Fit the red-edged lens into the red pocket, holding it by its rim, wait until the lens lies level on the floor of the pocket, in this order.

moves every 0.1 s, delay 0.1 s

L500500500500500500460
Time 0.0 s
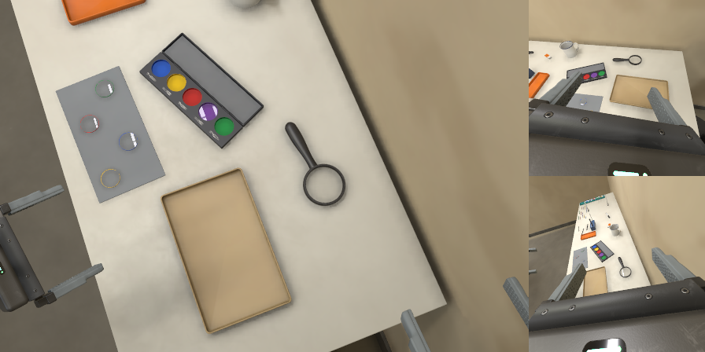C576 R555653257474540588596500529110e611586162 L439692281572546552544527414110e378664180

L499503504499498500460
L497508509498495500460
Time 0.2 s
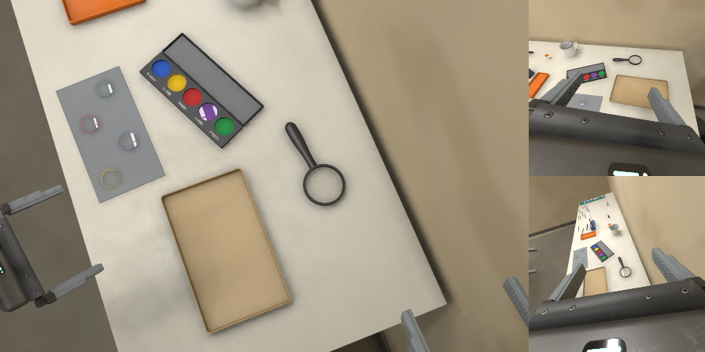C576 R555653257474540588596500529110e611586162 L439692282572546552544527414109e378664180

L494514517496491500460
L491520523495488500500
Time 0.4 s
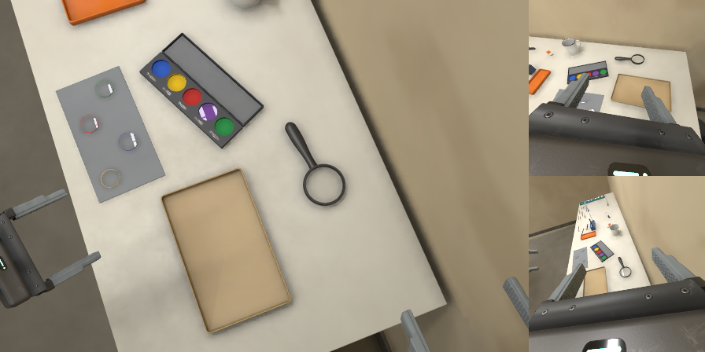C576 R555653257474540588596500529110e611586162 L438694284570547554548526416080e378664181

L490524528494485500500
L489525531493483500500
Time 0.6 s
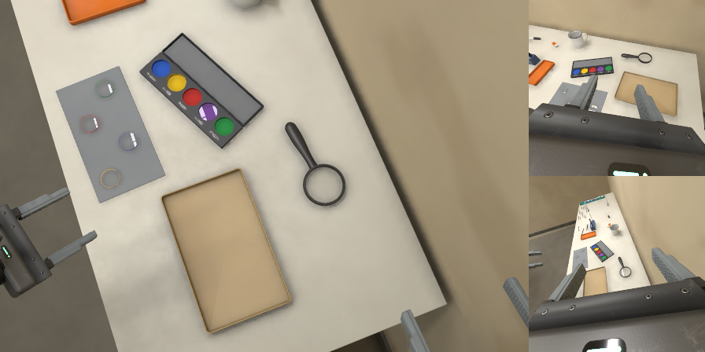C576 R555653257474540588596500529110e611586162 L436699289565549558555522420062e377664184

L488525533493482500500
L487525533494481500500
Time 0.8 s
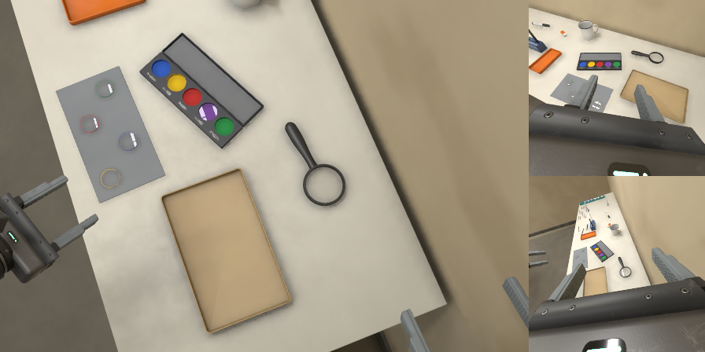C576 R555653257474540588596500529110e611586162 L434704296558552563564518426062e377665189

L487524533495481499500
L487524532495481499500
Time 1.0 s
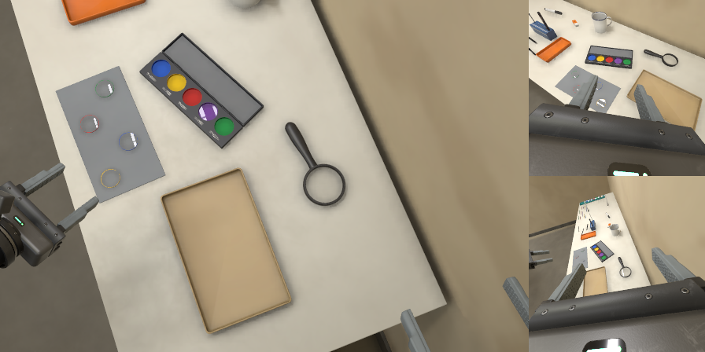C576 R555653257474540588596500529110e611586162 L432709302549555568574515434062e377665194

L487525532496480499500
L487525532497480499500
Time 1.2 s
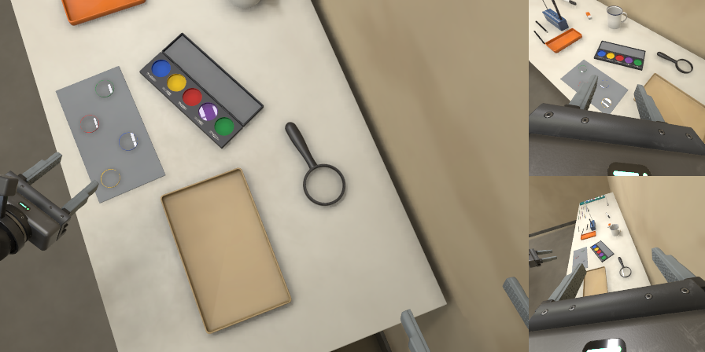C576 R555653257474540588596500529110e611586162 L429714309541557572582512444062e377666200

L487525532497481498500
L487526532498481498500
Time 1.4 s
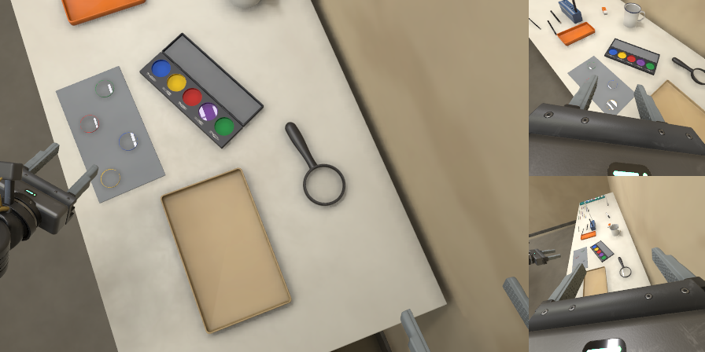C576 R555653257474540588596500529110e611586162 L426719316531558575589510455062e377668206

L487528532499480497500
L487529532499480497500
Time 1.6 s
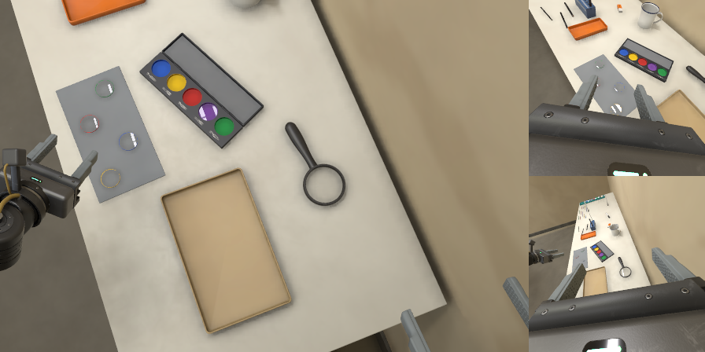C576 R555653257474540588596500529110e611586162 L423724322522558578594508467062e378669212

L487530532500480497500
L487532532500480498500
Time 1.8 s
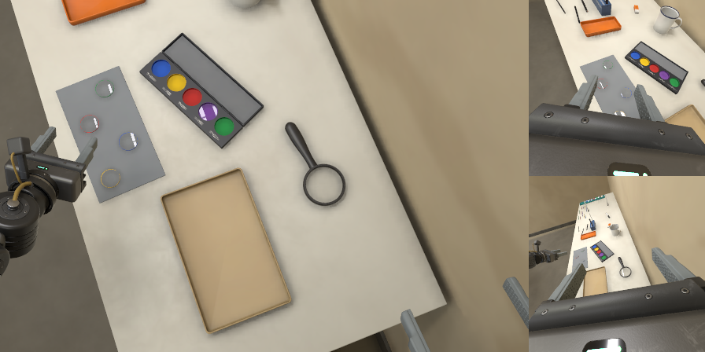C576 R555653257474540588596500529110e611586162 L421731329513559580598505480062e380671219

L488532530501482498500
L489531526502484498500
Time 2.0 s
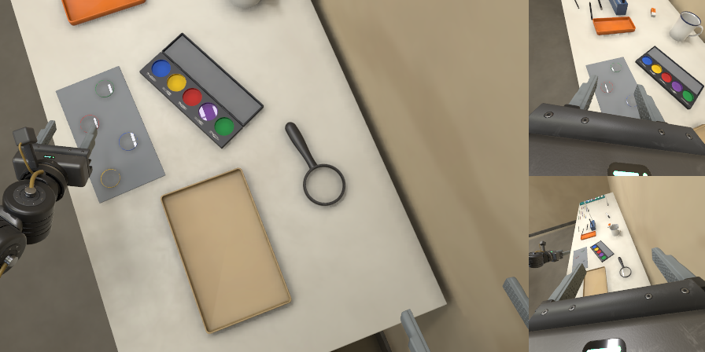C576 R555653257474540588596500529110e611586162 L418737335503559581600503494062e382674226

L491526521502486498500
L493521516501489498500
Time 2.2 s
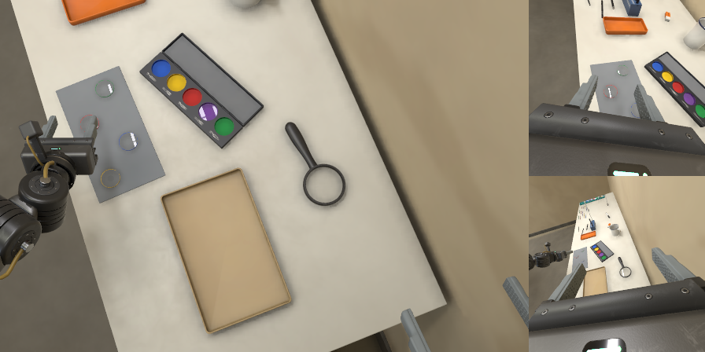C576 R555653257474540588596500529110e611586162 L416743340495557582600502504062e385677233

L495515511501492499500
L496510507501495500500
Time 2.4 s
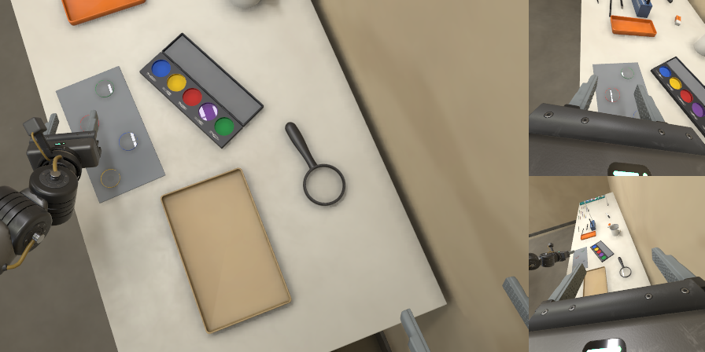C576 R555653257474540588596500529110e611586162 L415747343490557581599500511062e387679238

L499505504
hold
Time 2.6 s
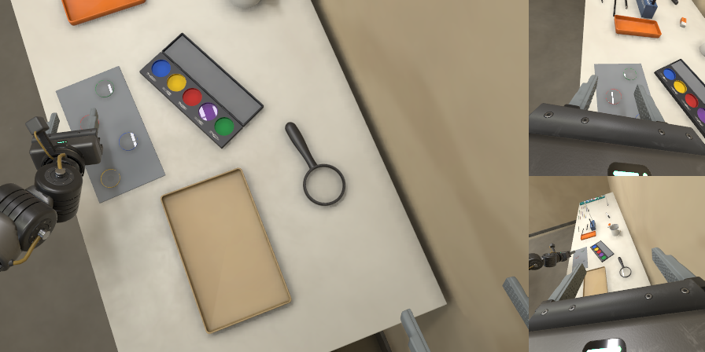C576 R555653257474540588596500529110e611586162 L414749345488557582599500514062e388680240

hold
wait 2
L501505501500500500489
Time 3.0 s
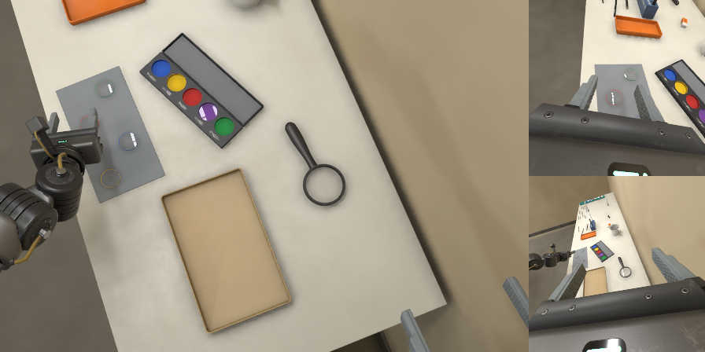C576 R555653257474540588596500529110e611586162 L414750345488557582599500514062e389681240

L501511503
L502518505
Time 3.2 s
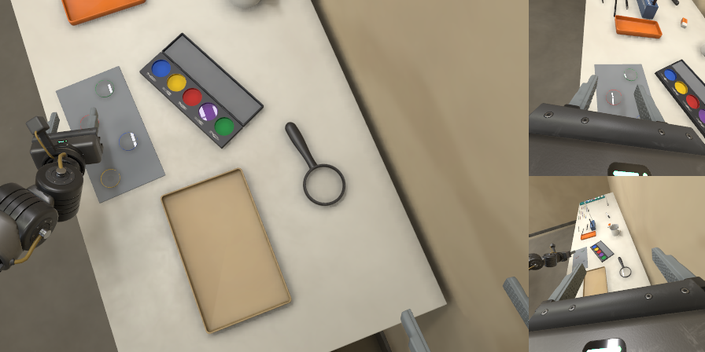C576 R555653257474540588596500529110e611586162 L414750345488556582599500514062e389681241

L502522506
L503523505
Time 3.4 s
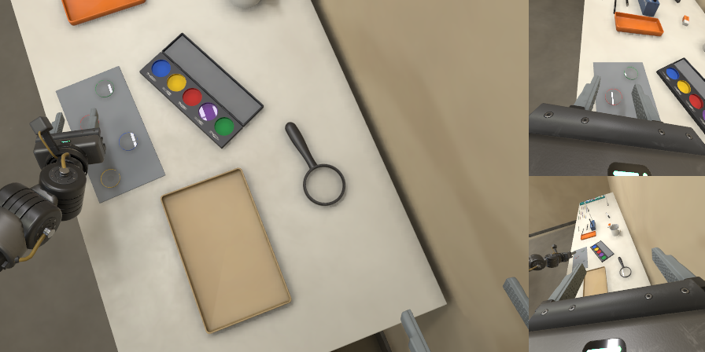C576 R555653257474540588596500529110e611586162 L414754346488557582599500514051e390682242

L502521504
L501518503500499499500
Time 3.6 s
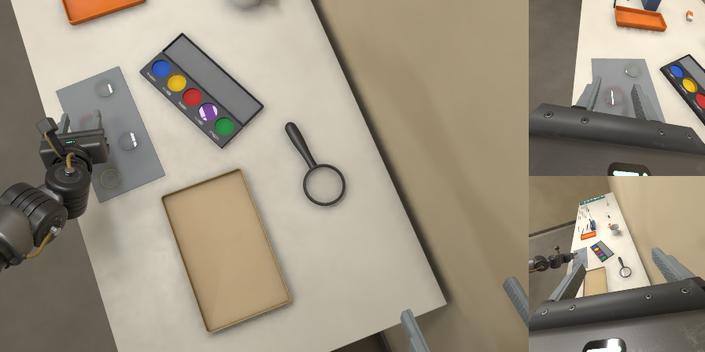C576 R555653257474540588596500529110e611586162 L415758347488557582599500514051e392684245

L501514501
L501509501
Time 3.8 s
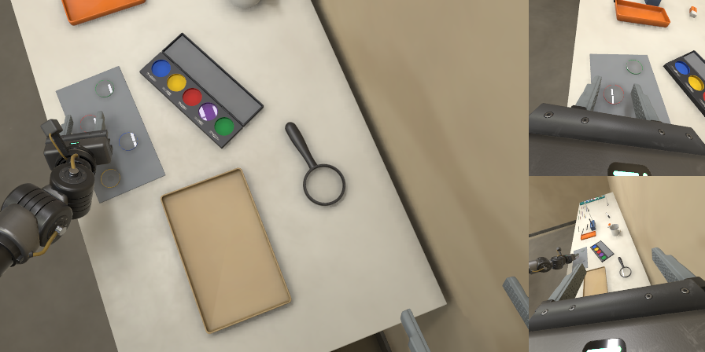C576 R555653257474540588596500529110e611586162 L415762348488557581599500515051e393686246

L501506500
hold
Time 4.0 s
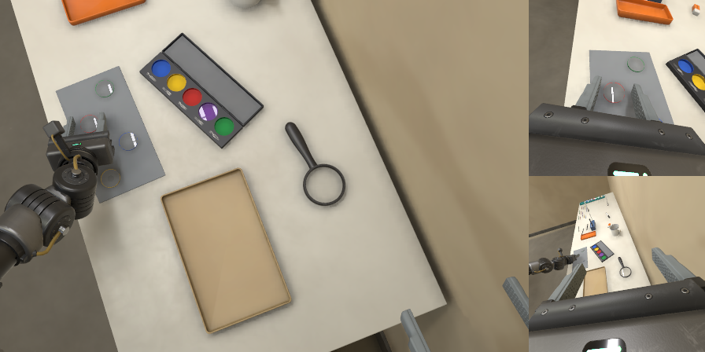C576 R555653257474540588596500529110e611586162 L415765348488557581599499515051e394687247

hold
hold
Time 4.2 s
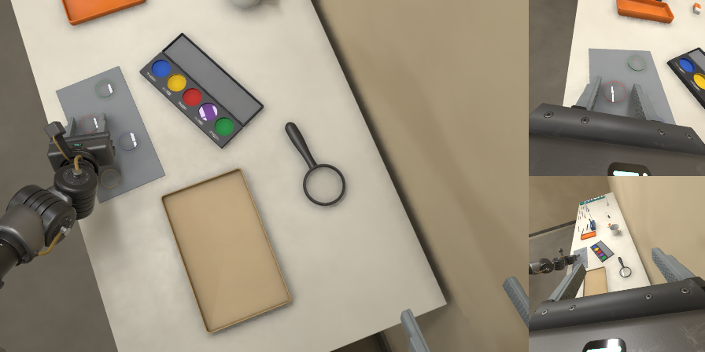C576 R555653257474540588596500529110e611586162 L415765348488557581599499515051e394688247

L499502500500501500496
L499504500
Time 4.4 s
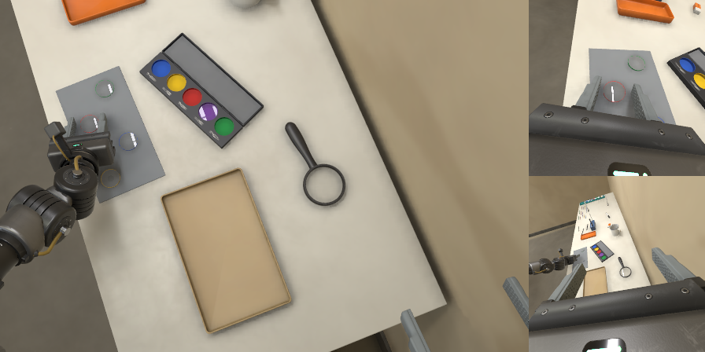C576 R555653257474540588596500529110e611586162 L415765348488557581599499515051e394688247

L500505500
L501503500
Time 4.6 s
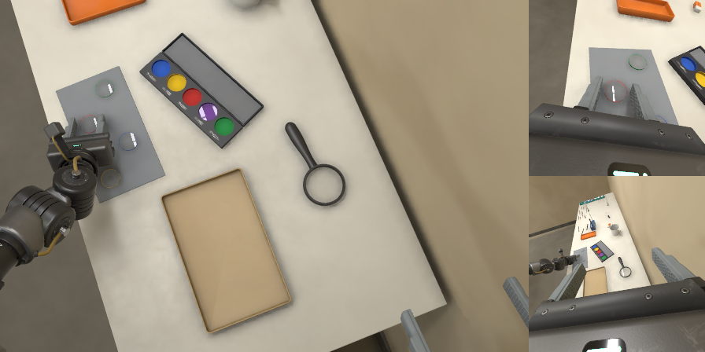C576 R555653257474540588596500529110e611586162 L415766348488557581599500514047e394688248

hold
hold
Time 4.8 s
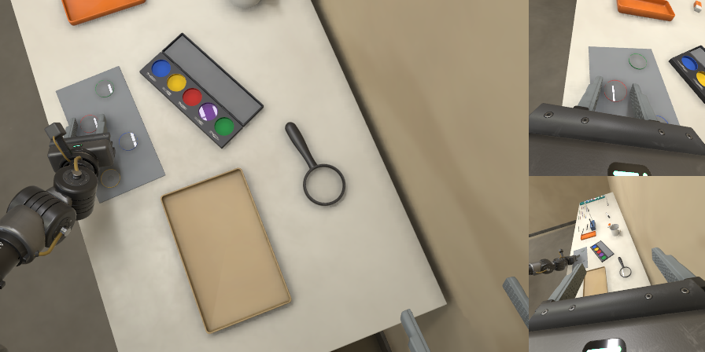C576 R555653257474540588596500529110e611586162 L415767348488557582599500514047e394688248

L500501500500500500496
hold
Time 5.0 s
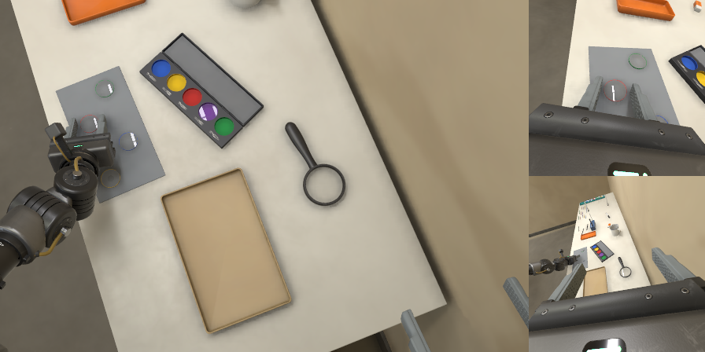C576 R555653257474540588596500529110e611586162 L415767348488557582599500514043e394688248

L500500500500500500496
hold
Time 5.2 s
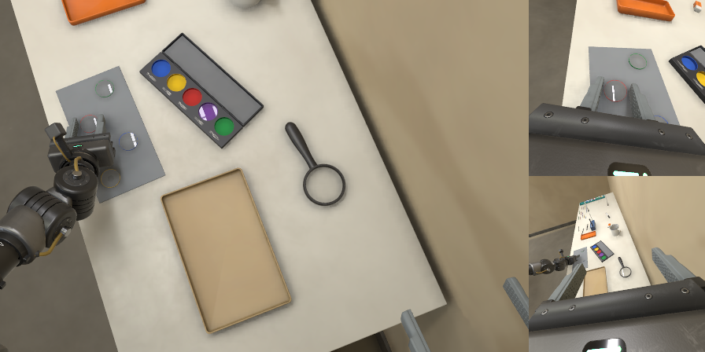C576 R555653257474540588596500529110e611586162 L415767348488556582599500514039e394688248

L500500500500500500496
hold
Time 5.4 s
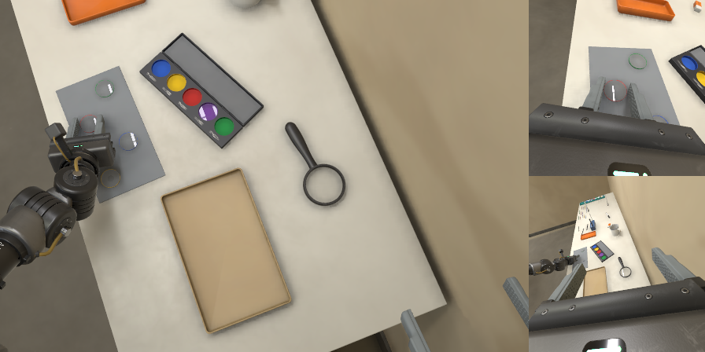C576 R555653257474540588596500529110e611586162 L415767348488556582599500514038e394688248

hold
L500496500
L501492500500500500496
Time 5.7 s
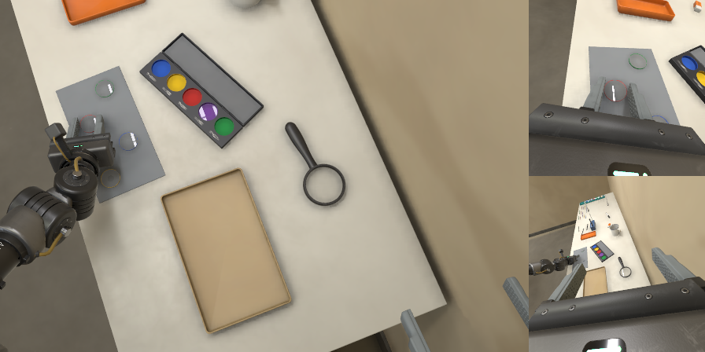C576 R555653257474540588596500529110e611586162 L415767348488557582599500514038e394688248

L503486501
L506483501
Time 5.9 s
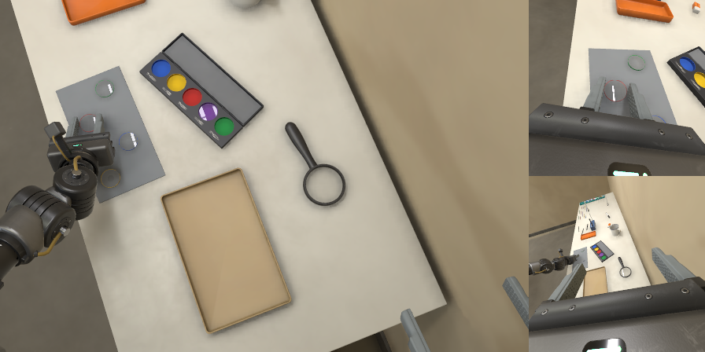C576 R555653257474540588596500529110e611586162 L416765348488557582599500514037e394688247

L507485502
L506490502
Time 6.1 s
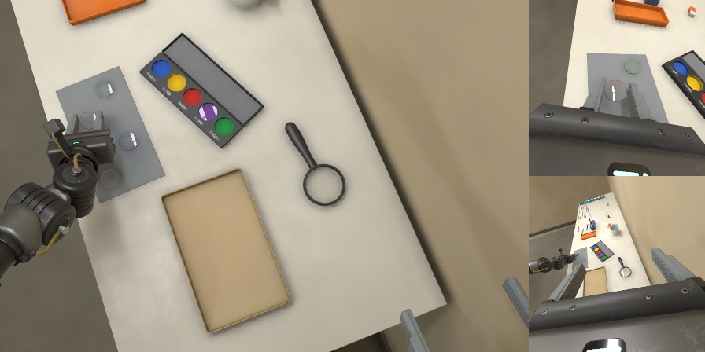C576 R555653257474540588596500529110e611586162 L417761348488556582599500514038e393687247

L504494502
hold
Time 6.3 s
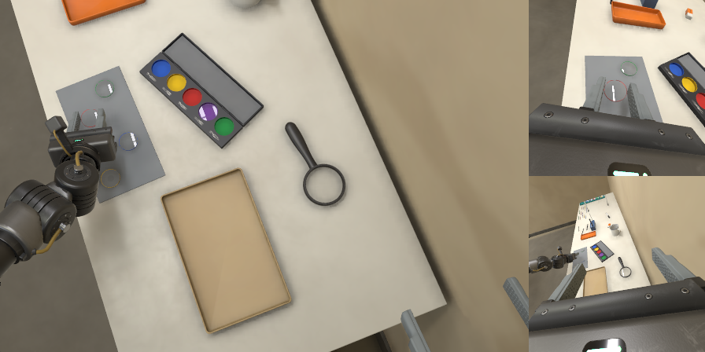C576 R555653257474540588596500529110e611586162 L418760349488556582599500514038e393686247

hold
hold
L510499502
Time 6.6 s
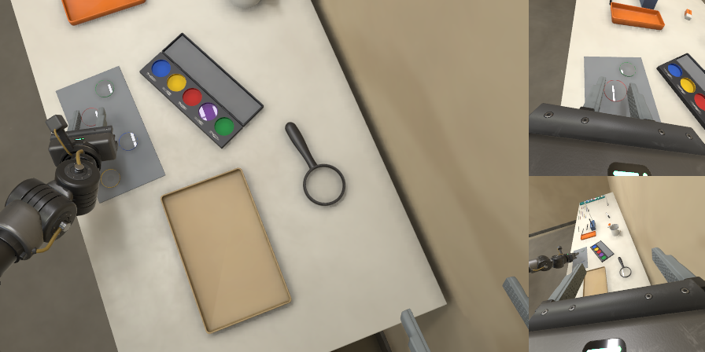C576 R555653257474540588596500529110e611586162 L418759349488556582599500514037e393686247

L521499505500501500500e508501511
L533498509500502500500
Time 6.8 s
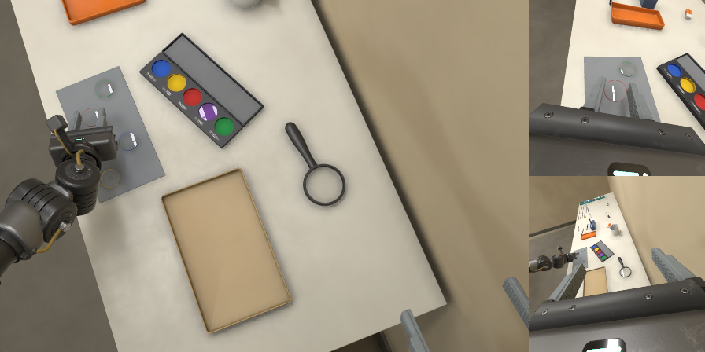C576 R555653257474540588596500529110e611586162 L419759349488556582599500514037e394686247

L541496512500503500500
L549497513500504500500
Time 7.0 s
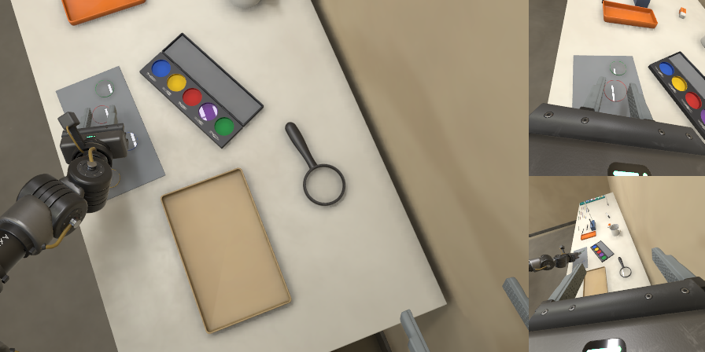C576 R555653257474540588596500529110e611586163 L425759351489556582599500513037e396687250

L552496514500504500500
L554497514500505500500
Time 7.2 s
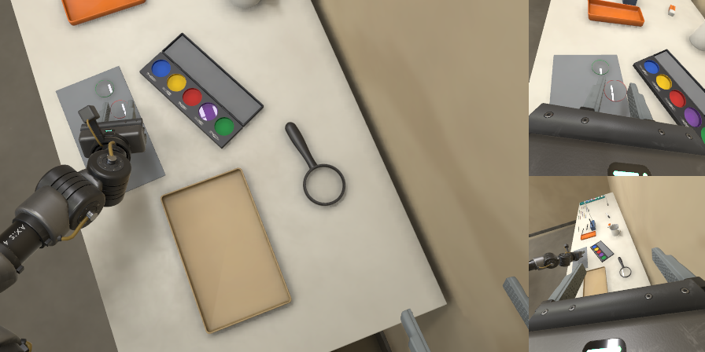C576 R555653257474540588596500529110e611586163 L435758354492556582599500510037e400688255

L553499514500505500500
L549501513500506500500e527506523
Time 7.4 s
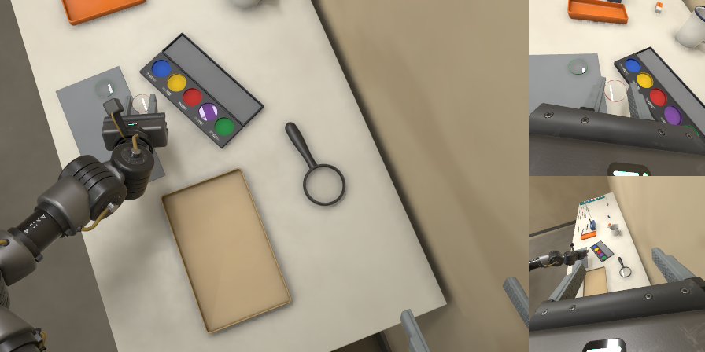C576 R555653257474540588596500529110e611586163 L446758357494557582600500507037e405690260

L543503511500506500500
L533505508500506500500
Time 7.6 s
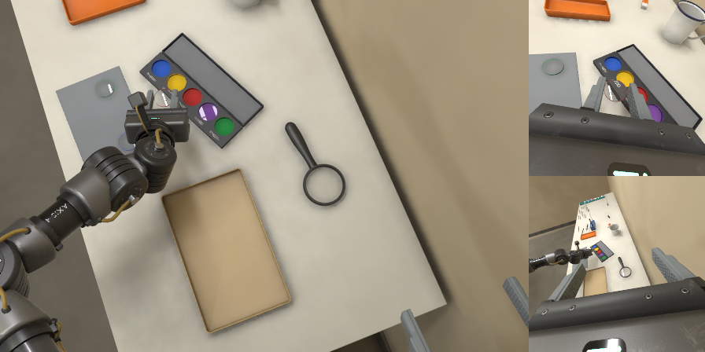C576 R555653257474540588596500529110e611586163 L456758360498556582600500503037e410692264

L525507506500506500500
L514506503500505500500
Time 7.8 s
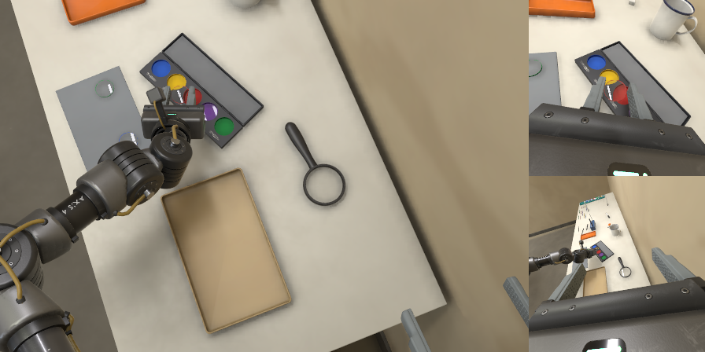C576 R555653257474540588596500529110e611586163 L464759361501557582600500499037e414693267

L506505501500504500500
hold
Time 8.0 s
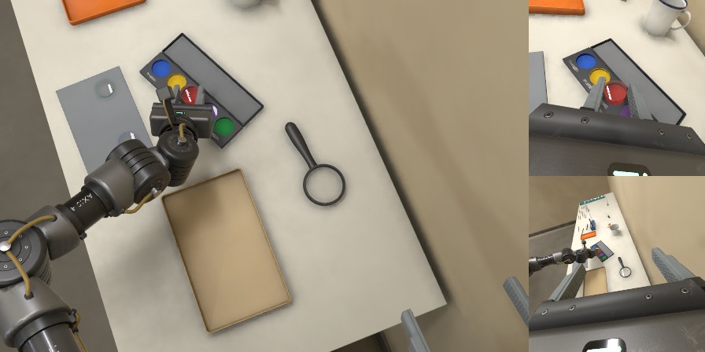C576 R555653257474540588596500529110e611586163 L467760362504557582600500495037e416694269

hold
hold
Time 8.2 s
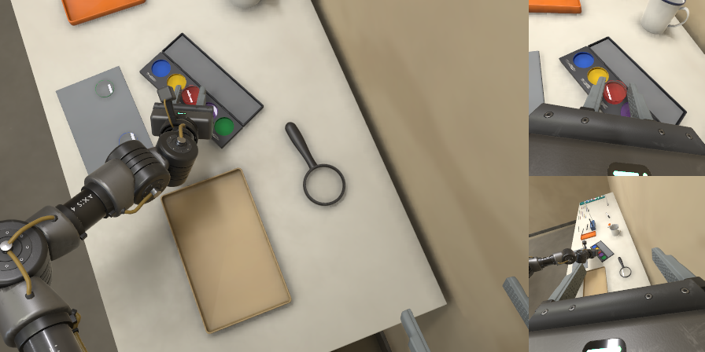C576 R555653257474540588596500529110e611586163 L467761362505557582600500494037e416694269

L501503500
L500507501
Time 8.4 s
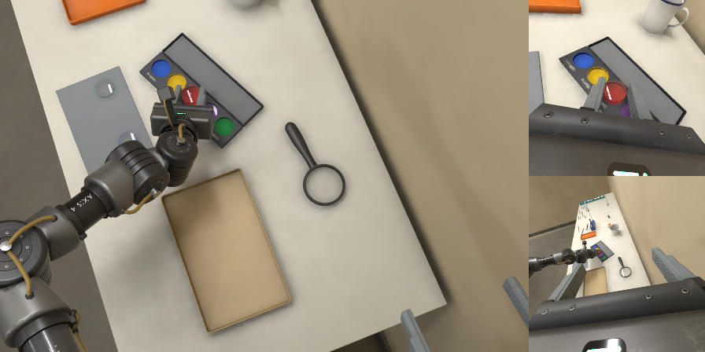C576 R555653257474540588596500529110e611586163 L467761362505557582600500493037e416694268

L500509501
L500508500
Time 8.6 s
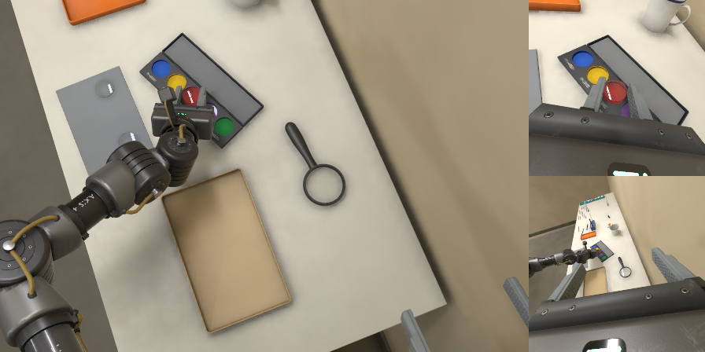C576 R555653257474540588596500529110e611586163 L467763363505557582600500494037e417695269

L500505499
L500503499
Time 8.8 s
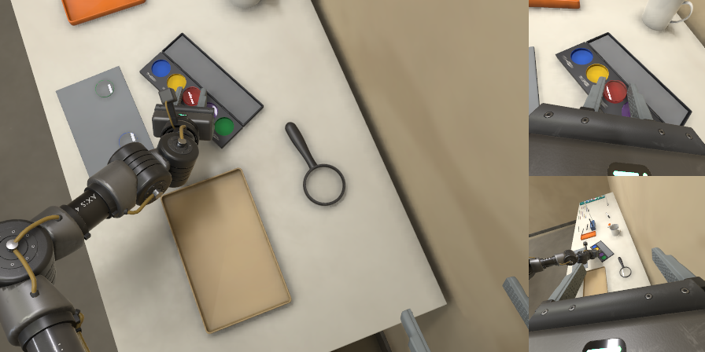C576 R555653257474540588596500529110e611586163 L467764363506557582600500493037e417695269

L500501500
L500501500500500500510
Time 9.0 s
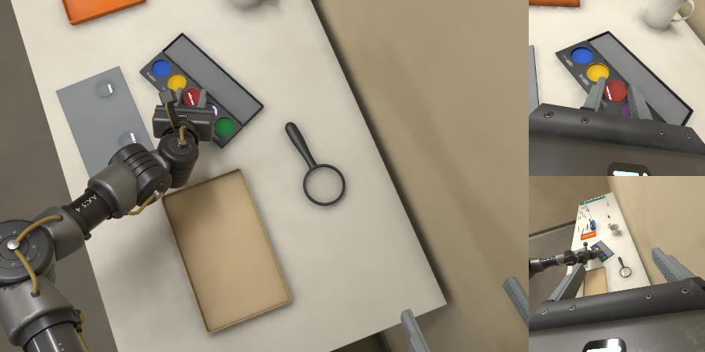C576 R555653257474540588596500529110e611586163 L467765363505557582600500493037e417696269

L500501500500500500508
hold
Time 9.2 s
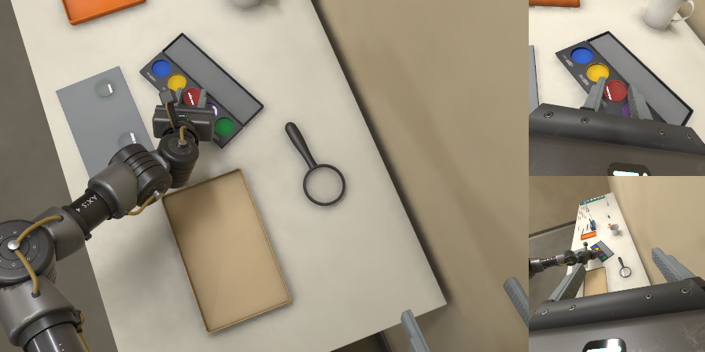C576 R555653257474540588596500529110e611586163 L467765363505556582600500493041e417696269

hold
hold
